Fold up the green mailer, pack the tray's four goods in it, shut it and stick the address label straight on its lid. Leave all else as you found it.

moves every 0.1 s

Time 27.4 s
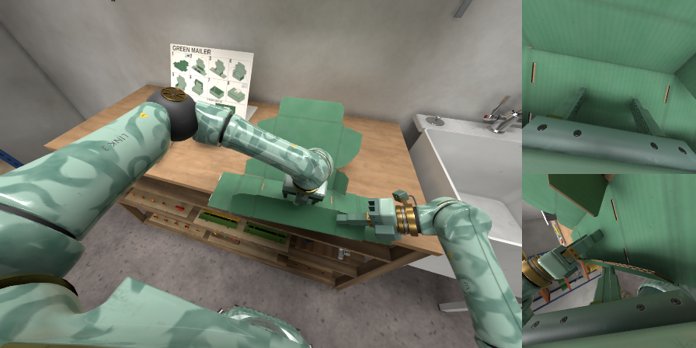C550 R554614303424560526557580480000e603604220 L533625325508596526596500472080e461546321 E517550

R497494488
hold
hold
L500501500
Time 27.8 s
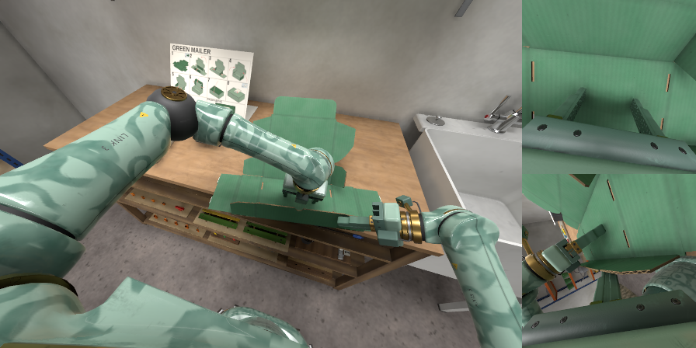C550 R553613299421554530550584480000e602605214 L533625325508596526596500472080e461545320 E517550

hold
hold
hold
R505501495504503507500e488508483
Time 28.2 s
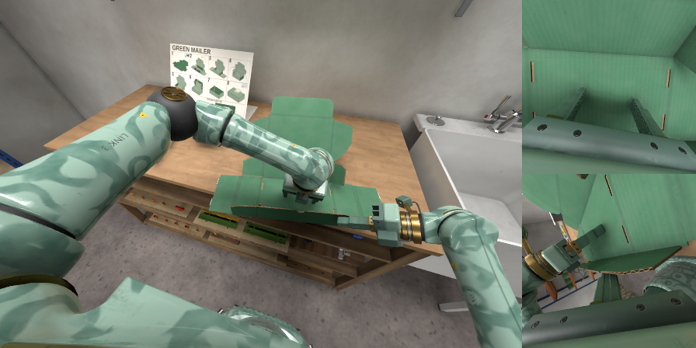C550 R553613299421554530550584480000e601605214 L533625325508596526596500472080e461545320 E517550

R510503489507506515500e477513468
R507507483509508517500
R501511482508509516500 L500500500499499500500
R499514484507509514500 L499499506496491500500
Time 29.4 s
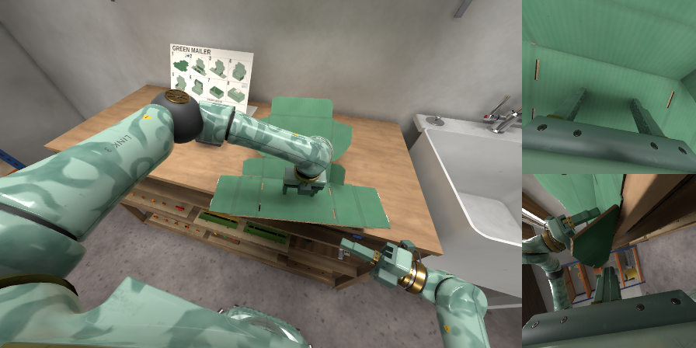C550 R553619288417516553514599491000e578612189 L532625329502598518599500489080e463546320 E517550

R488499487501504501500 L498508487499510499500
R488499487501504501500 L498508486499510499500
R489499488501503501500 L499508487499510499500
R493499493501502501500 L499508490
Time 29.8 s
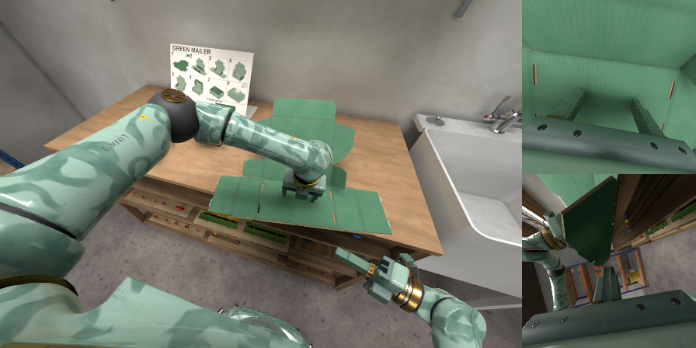C550 R548619282420514558512599492000e569612181 L532625325505598518597500474080e461546321 E517550

R498499498 L499508494498502500500
hold
hold
R506497507497493496500 L500508497501501499500
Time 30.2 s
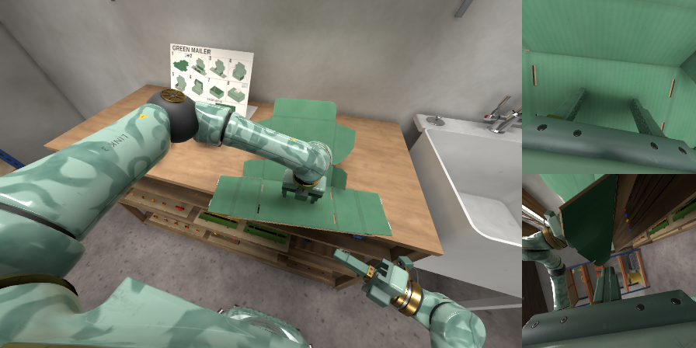C550 R547619281420513559511599492000e568611180 L532625325505598518596500473080e461546321 E517550

R513493514495486492500 L500508498503501498500
R517492517494483490500 L500508499504501498500
R518492518494483489500e555490545 L500508499504501498500
R522490521494480485500e557482555
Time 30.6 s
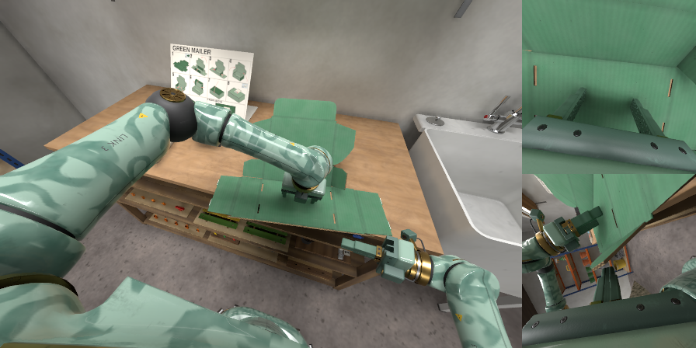C550 R554616288412529538527596489000e591610197 L532625325507597525596500473080e461546321 E517550

R527490522494479482500
R529497513496484485500
R527505502498489490500
R525509497499490493500
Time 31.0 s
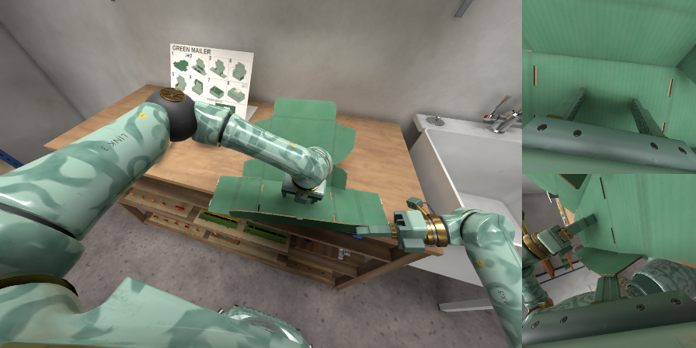C550 R565615293414550513549587493000e610599214 L532625325507597525596500473080e461546321 E517550

R523509499499491494500
R515504513
R505498527e496498530
R493494534500500500500e490501535
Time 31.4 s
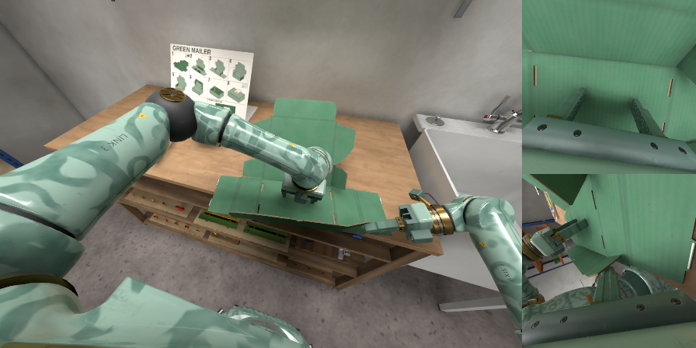C550 R572617298416554506554584496000e612596223 L532625325507597525596500473080e461546321 E517550

R482493533e487502533
R471492525
R464493515
R462496504
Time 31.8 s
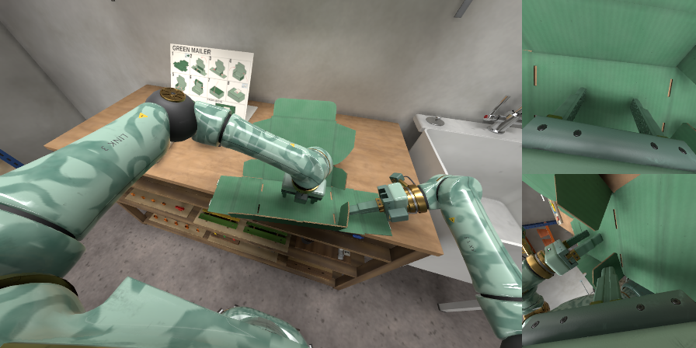C550 R561614309416554506554584496000e606597234 L532625325507597525596500473080e461546321 E517550

R465498495
R471502487e488513490
R476505484
R483505486
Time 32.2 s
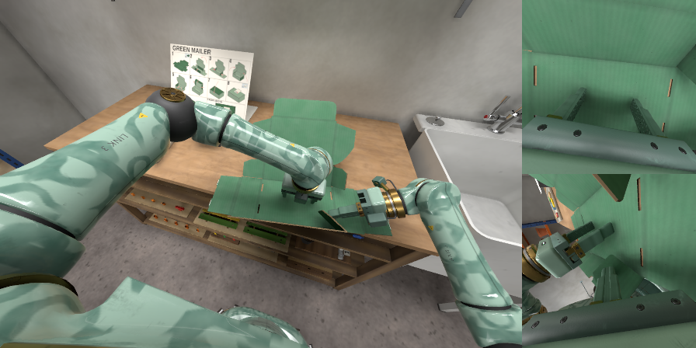C550 R547614304416554506554584496000e602602231 L532625325507597525596500473080e461546321 E517550

R491504490
R504499502
R517494513
R528493516
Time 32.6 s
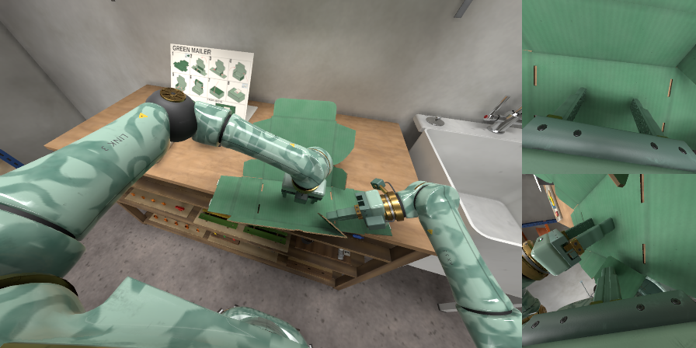C550 R547614303416554506554584496000e603601231 L532625325507597525596500473080e461546321 E517550

R535493515
R541488515e514483513
R541485515e514482514
R526489510
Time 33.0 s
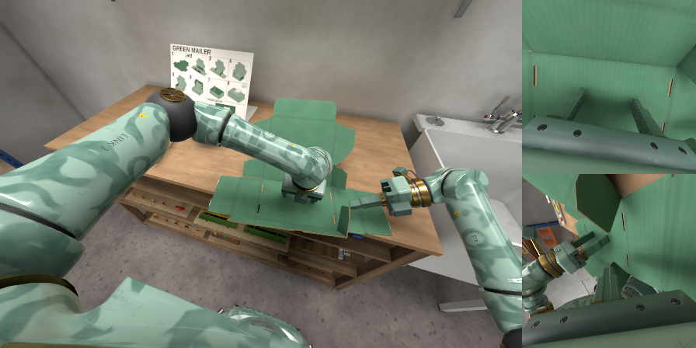C550 R565609311416554506554584496000e609594237 L532625325507597525596500473080e461546321 E517550

R509496504
hold
hold
hold
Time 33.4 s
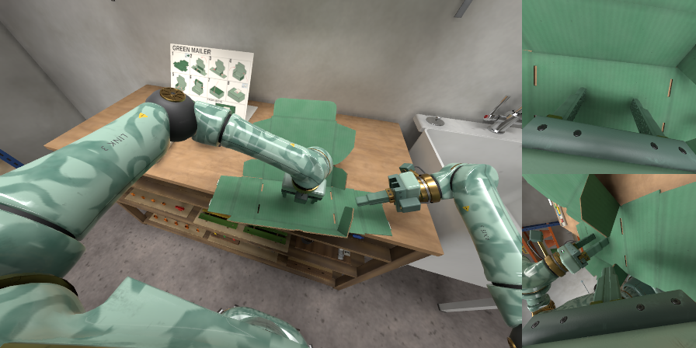C550 R567607312416554506554584496000e610592237 L532625325507597525596500473080e461546321 E517550

R501489504491504502500
R503478507480509504500
R503477509473513505500
R501481510470515505540
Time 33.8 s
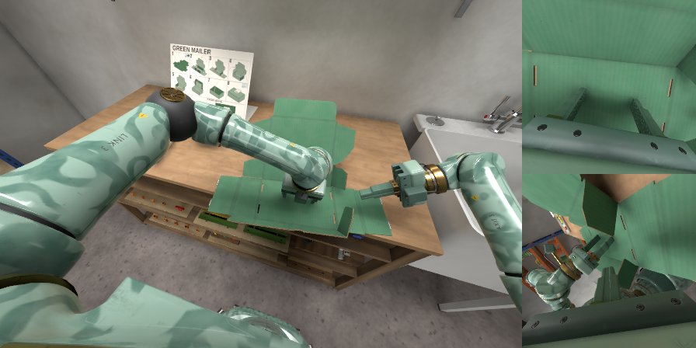C550 R568600314415552503549582469000e614586241 L532625325507597525596500473080e461546321 E517550

R499485512468515505540
R497489515467515506540e500486517
R494494517468515506540
R492497519468516506540
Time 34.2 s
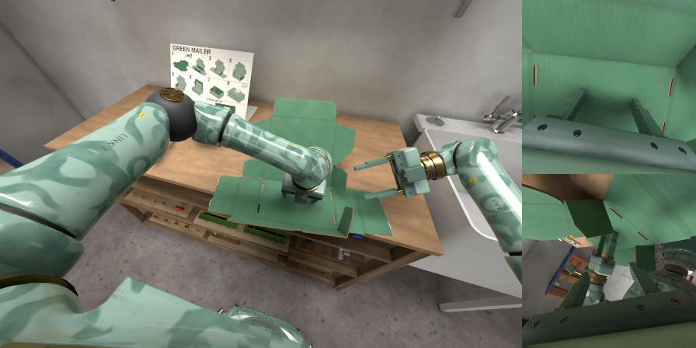C550 R567595320411546499531558425080e614579248 L532625325507597525596500473080e461546321 E517550

R492499519468516506529
R492501519468516506500
R492501519468516505500
R492500518469515505500e490499513
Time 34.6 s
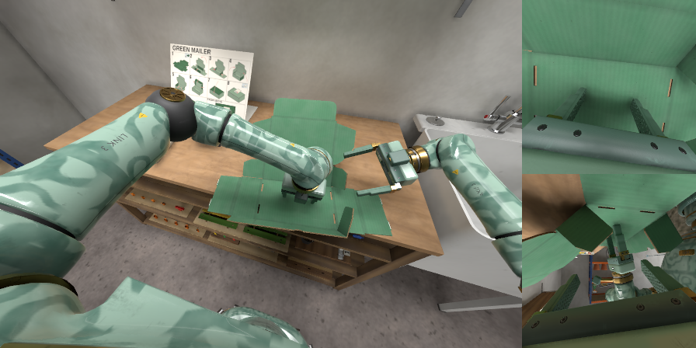C550 R563595328408539500506516401109e612576255 L532625325507597525596500473080e461546321 E517550

R492500518469515505500e488502512
R492504517470515505500e490501510
R494515511481510503500
R496525502
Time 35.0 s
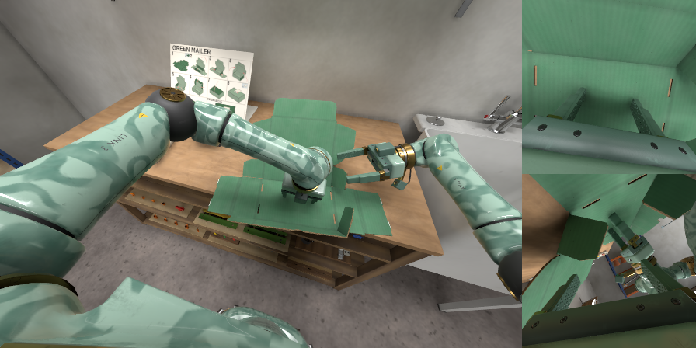C550 R559598334406534504487476404109e607576260 L532625325507597525596500473080e461546321 E517550

R496519489e497518488
R496507478
R496502472 L500509499500501499500
R494502471
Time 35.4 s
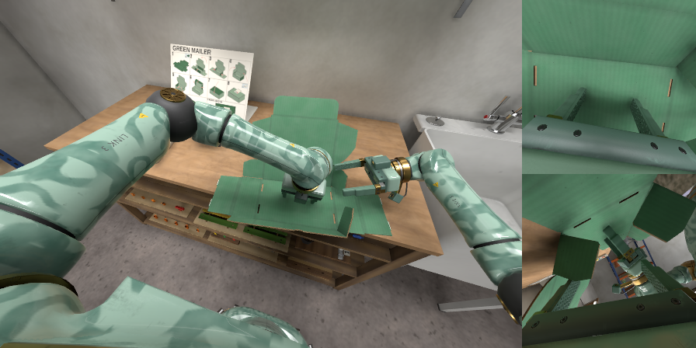C550 R557602327406534505486476404109e609583251 L532625325507597525596500473080e461546321 E517550

R494506471
R494507471
R493508471
R493508473
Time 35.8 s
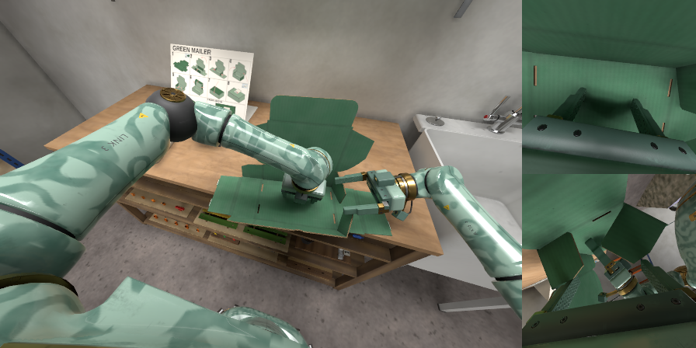C550 R555605314406534505486477404109e614587239 L532625325507596525596500473080e461546321 E517550

R496506483503499500500
R499505493508499499500
R501506499509500499500
R501506501509500499500
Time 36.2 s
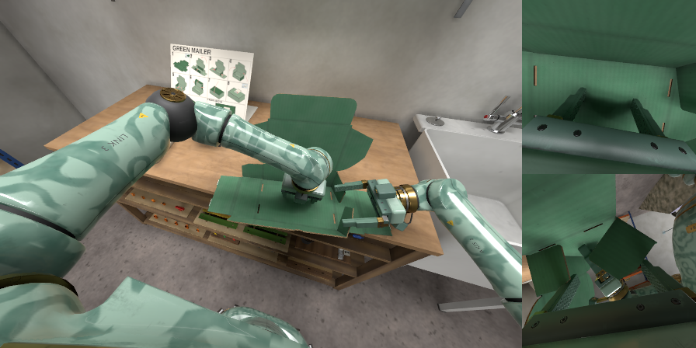C550 R554607309406534508486486402109e615589233 L532625325507596525596500473080e461546321 E517550

R500504506506500499500
R499503512503500500483
R500504516501500500500
R500507517501500499477
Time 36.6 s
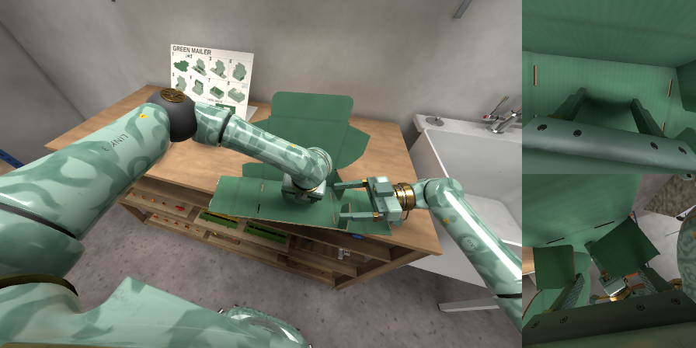C550 R554607313406534511486493401090e613590236 L532625325507596526596500473080e461546321 E517550

R500509515503500498500e490506511
R499508513504500499482
R500512511499500500500
R500510507496500500475
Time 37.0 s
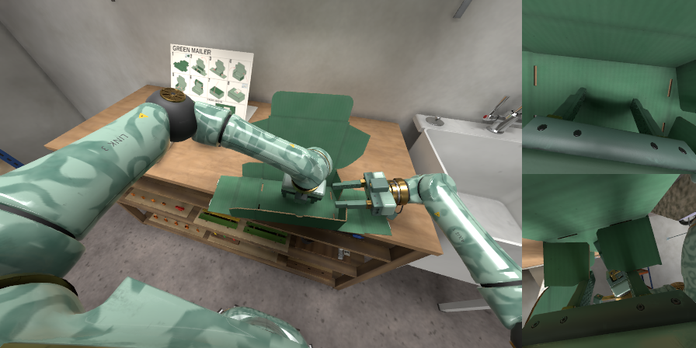C550 R553608318407534512487499401052e610591239 L532625326507596526596500473080e461546321 E517550

R501512505495501499500
L500509499
hold
hold
hold
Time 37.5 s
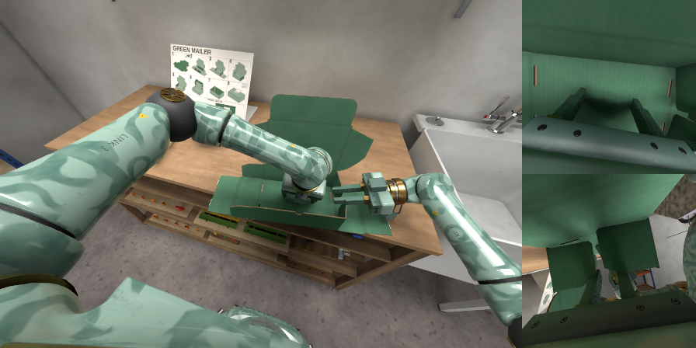C550 R554610318407535512486495401027e610591240 L532625325507596526596500473080e461546321 E517550

R500508503 L500501499
R500510503 L497492499499501499460
L485479501498500496460
L471470502496499492460
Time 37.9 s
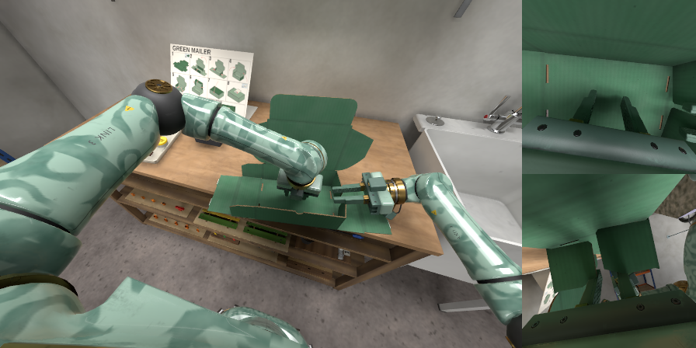C550 R554610319407534512486495401026e610591240 L527619325511597524596496473039e456543322 E517550

L462472505493497485460
L459477508491495479465
L457483511489495476500
L456487514489495476500
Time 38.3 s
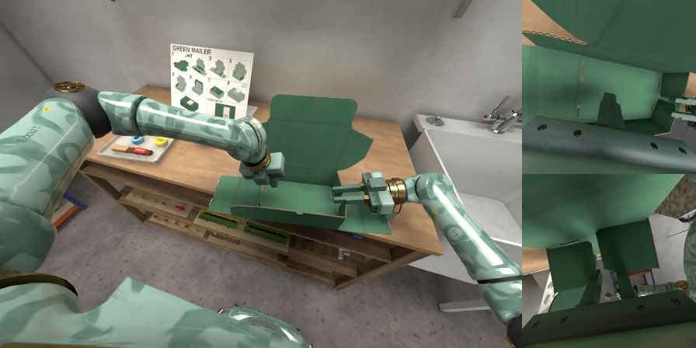C550 R554610319407534512486495401026e610591240 L510609328539591512591463483000e422543320 E517550

L457489514489495476500
L458489515489495476500
L462490522489494476500
L470492531491495478500
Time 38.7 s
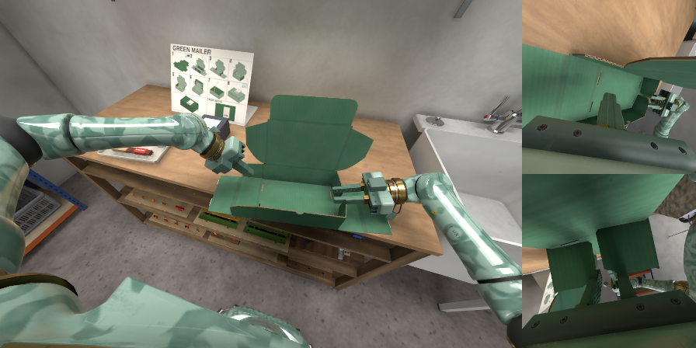C550 R554610319407534512486495401026e610591240 L493605336568573503573432498000e394549305 E517550

L483496542495496485500
L494504548498498493500
L500524534
L500540513e511517505
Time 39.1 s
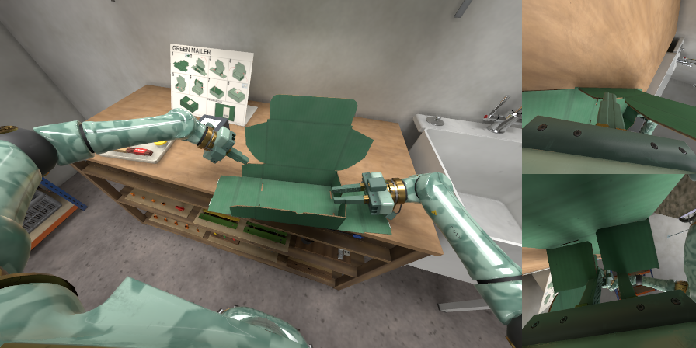C550 R554610319407534512486495401026e610591240 L490609351575566503566425502000e395555305 E517550

L498531485500497498500e494509493
L495527461499496499500
L503527452498496502500
R500501503500500500500 L501502514500501501510
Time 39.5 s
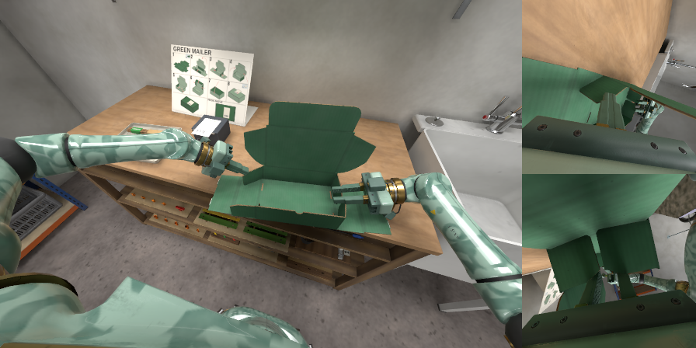C550 R554610319407534512485494401027e610591242 L491610341580560508560420505000e389555300 E517550

L497500532500504502505
L501506516499502502500
hold
L502503497
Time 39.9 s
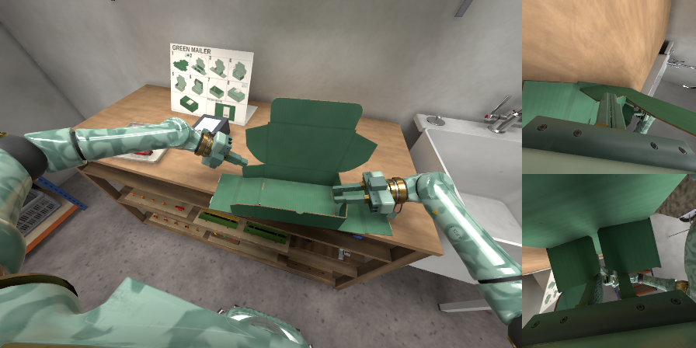C550 R554609319407534512485494401027e610591240 L490609348579560506560420504000e391555301 E517550

R500502500
hold
hold
R500505500 L502500510499503506500
R500509500 L503499520499505510500
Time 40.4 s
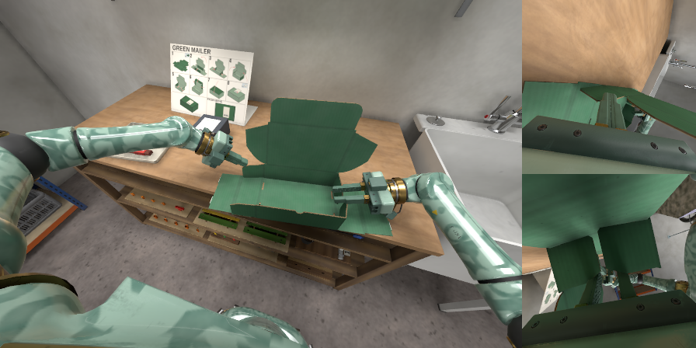C550 R554610319407534512485495401027e610591240 L490609350577563505563422503000e393555303 E517550

L505512515499504508500
L505526500
L501522479500498499500
L497510461501496497500
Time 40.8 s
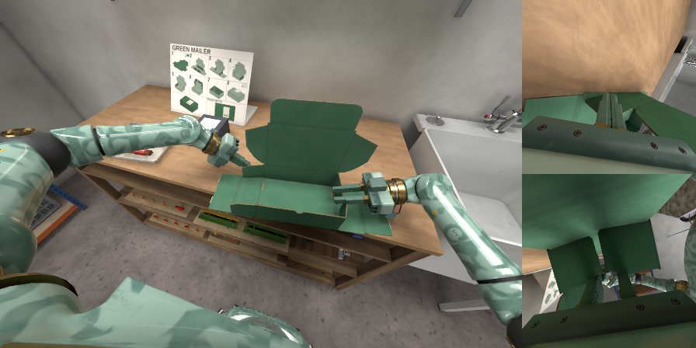C550 R554610319407534512485495401027e610591240 L491616349574568502567426502000e396557305 E517550

L503502457501495498500
L515500461500494499500e493490496
L529499469499493499500e507494507
L538499477499493500500e517505513
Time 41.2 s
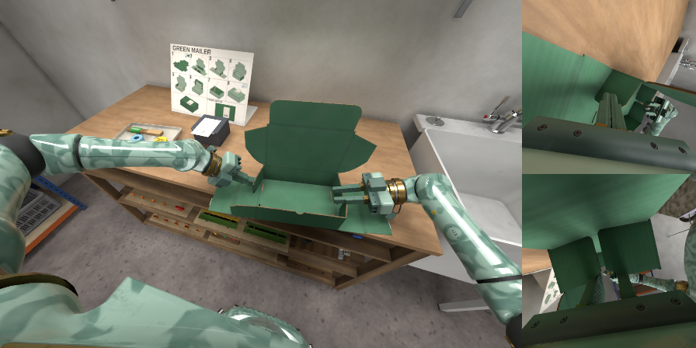C550 R554610319407534512485495401027e610591240 L497616333575566510565425508000e393554303 E517550

L539500489500493500500e523514515
L537500501500493500500
L531501510500493500500
L526501515500493500500
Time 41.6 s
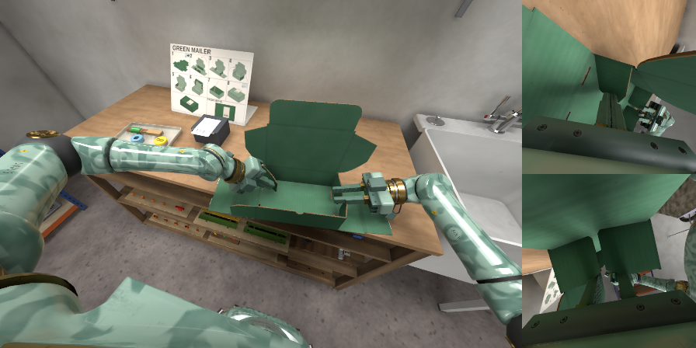C550 R554610319407534512485495401027e610591240 L512616332573566517564425515000e403560309 E517550

L520501518
L514501517
L501501503500502500500
L486500487500504500500
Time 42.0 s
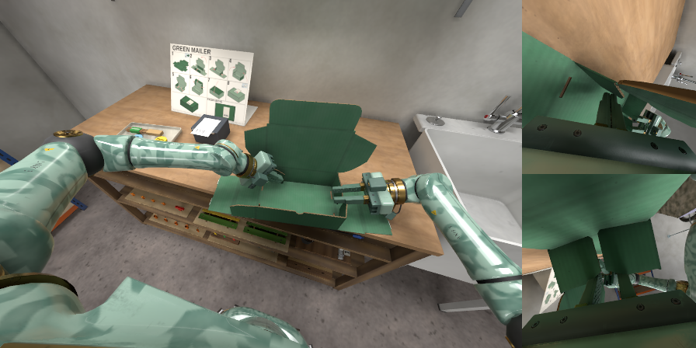C550 R554610319407534512485495401027e610591240 L517616336573566519564425516000e408562312 E517550

L470499482500506500500
L458498483500508500500
L454493484500510500500
L455487483500511500500
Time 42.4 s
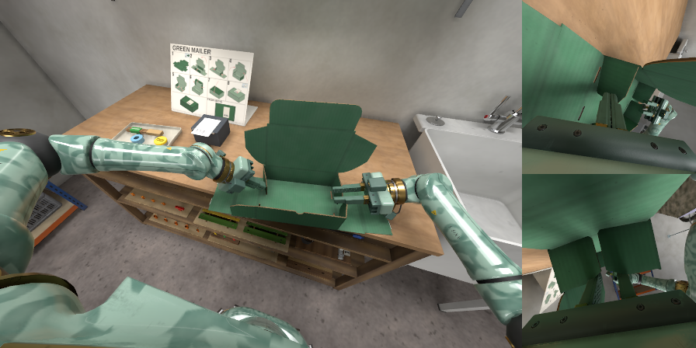C550 R554610319407534512485495401027e610591240 L502614328575566511565425508000e394555304 E517550

L462481477500511500500
L469478468499511500500
L477481462499511500500
L482486457499511500500
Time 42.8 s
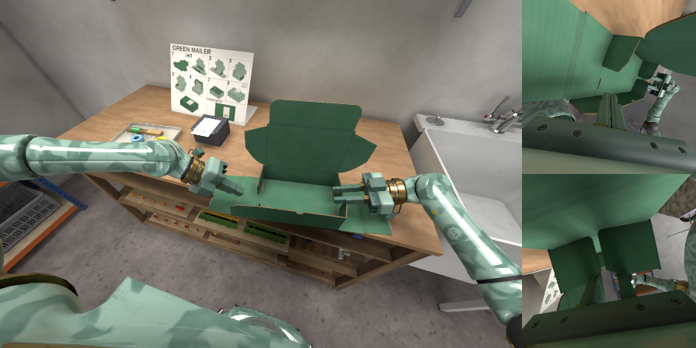C550 R554610319407534512485495401027e610591240 L487606316576565499565424498000e381548292 E517550

L488494453499511500500
L493504453500511500500
L500526470500507501500e501505501
L505542488e511512514
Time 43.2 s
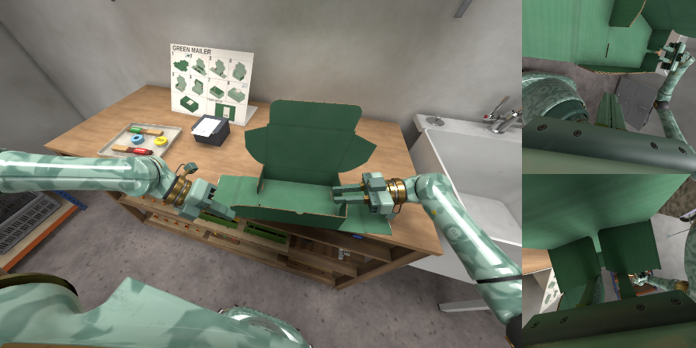C550 R554610319407534512485495401026e610591240 L484609298575566490565425490000e377548286 E517550

L505531498499501500500
L502511500
L500502500
hold
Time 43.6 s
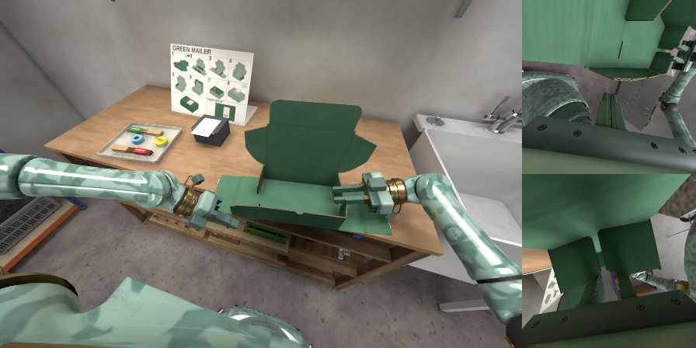C550 R554610319407534512485495401027e610591240 L485617297575565488565424490000e380551289 E517550

hold
Le499505497
Le498509494
L500500501e497511492
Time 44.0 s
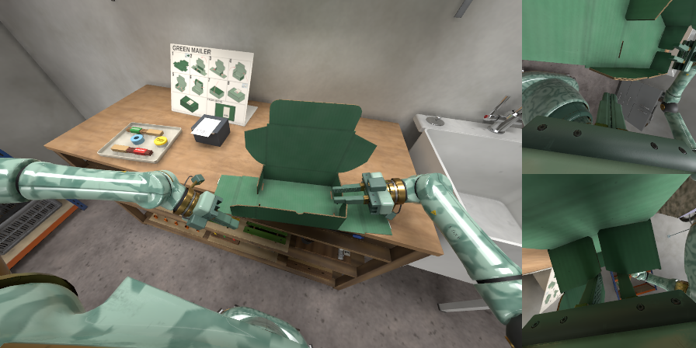C550 R554610319407534512485495401027e610591240 L485617297575565488565424490000e379553288 E517550

Le498511492
Le498512492
Le498512492
Le499512493
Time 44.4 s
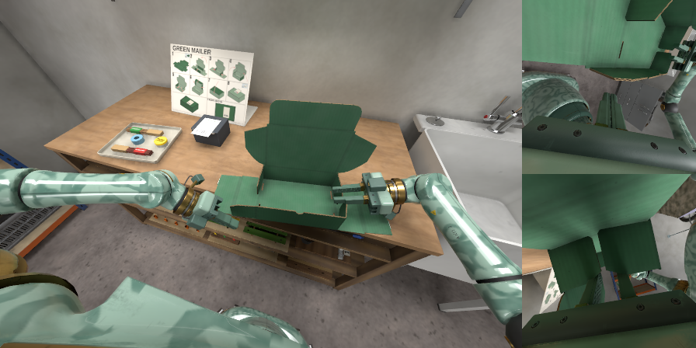C550 R554610319407534512485495401027e610591240 L485616298575565489565424490000e378558284 E517550

Le499512492
Le499513491
Le500514491
Le500515490
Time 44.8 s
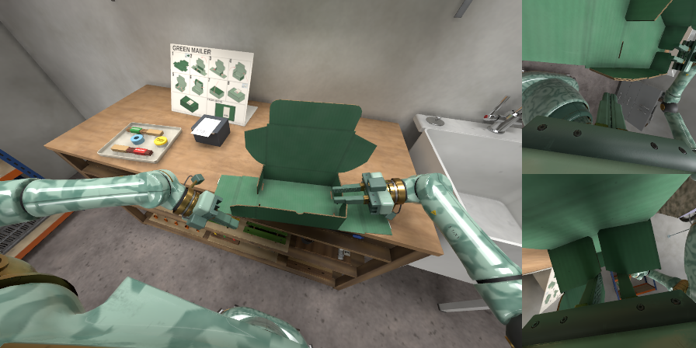C550 R554610319407534512485495401027e610591240 L485616298575565489564424490000e378563281 E517550

L501500500e501517489
Le502519487
L501501500e503521486
Le505523485
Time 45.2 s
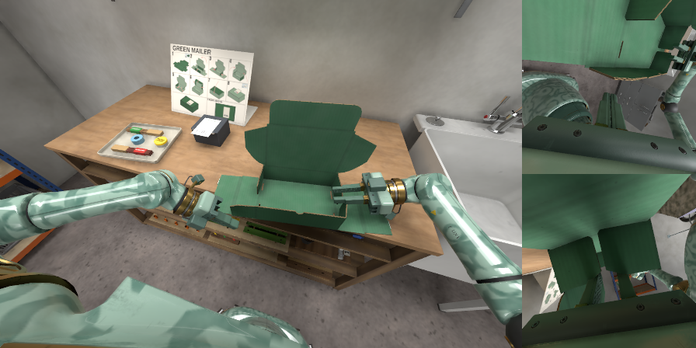C550 R554610319407534512485495401027e610591240 L485616298575565489564424490000e378571275 E517550

Le507526483
Le509528481
R500508500498500500500 L499500507500501501500e511524488
R500509500495500500500 L497500521500502501500e510514503
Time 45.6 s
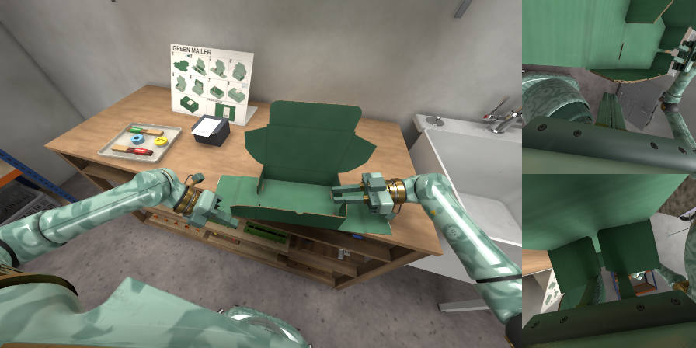C550 R554611319407534512485493401026e610591241 L485616300575566488565425489000e382582269 E517550

R500510500495499500500 L499500533e512508515
R500510500496499500500 L506500537
L515500535
R500510500499499499500 L525500531500500500500
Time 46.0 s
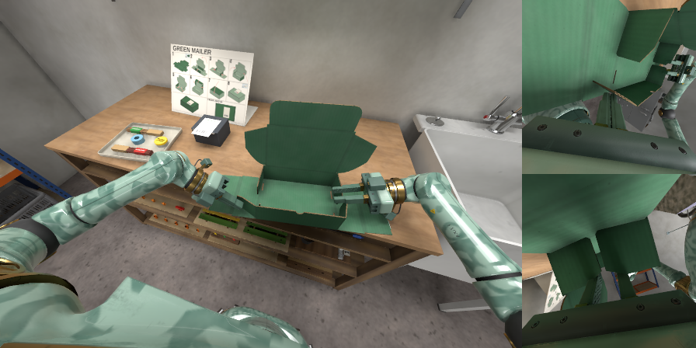C550 R554611319406533511485489402027e610591241 L489617315574566487565425488000e389586277 E517550

L533500524
L537500513
L536500504
L534500495e526514507
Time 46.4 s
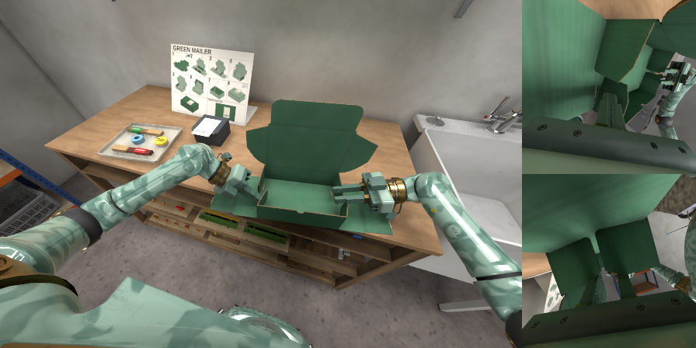C550 R555611319406534511485490402027e610590241 L503616319574566487565425488000e402592286 E517550

L531501488
L525501482
L519500478
L513500476
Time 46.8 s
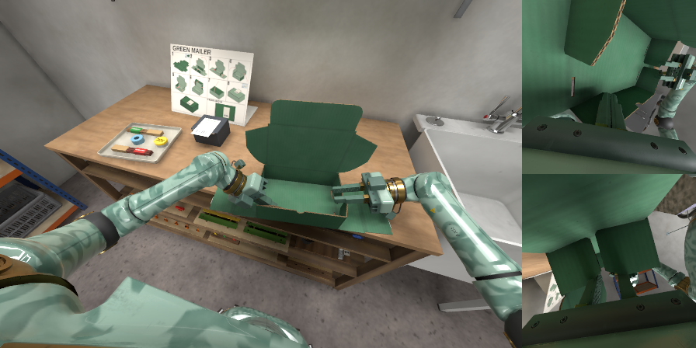C550 R554611319406534510485490402027e610591241 L513616310574566488565425488000e409597286 E517550

hold
L497501508
L485500525
L470500531e483488502
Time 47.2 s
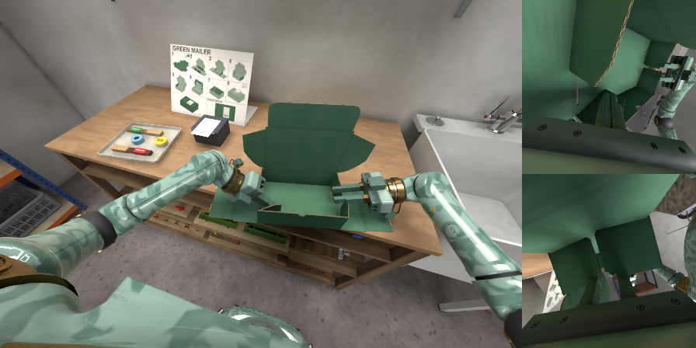C550 R554611319406534510486490402027e609591242 L509616315574566487565425488000e408596286 E517550

L459499523e473486495
L454498508e465483487
L454497496500499500500
L455499489501498499500
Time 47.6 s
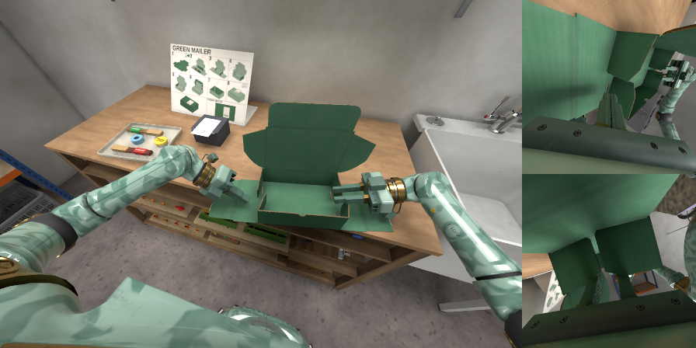C550 R554611319406534510486490402027e610590241 L489615317575565489564424489000e394589281 E517550

L457500486503495497500
L460501485505492495500e461474457
L464501486505490495500e467475453
L466503487506490494500e477484446
